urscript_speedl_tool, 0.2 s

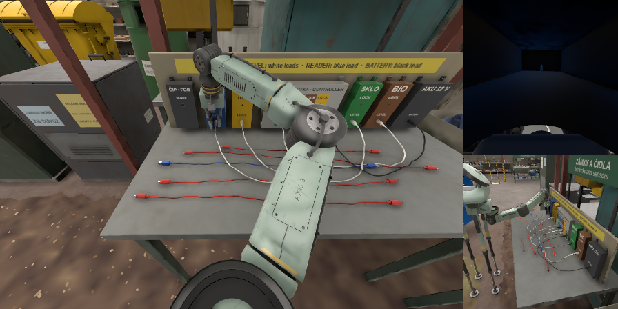R -70 338 579, -1 98 20, 100 0 3, 21. Base. Head 0 42. Camera 409, 0 67 74, 100 0 0

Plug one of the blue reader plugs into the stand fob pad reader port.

speedl(in_tool([-0.007, 0.003, -0.016, 0.00, 0.00, 0.00]), a=5)
rq_move(211)
set_base([0.000, 0.000, 0.00])
set_head([0.00, 0.00])
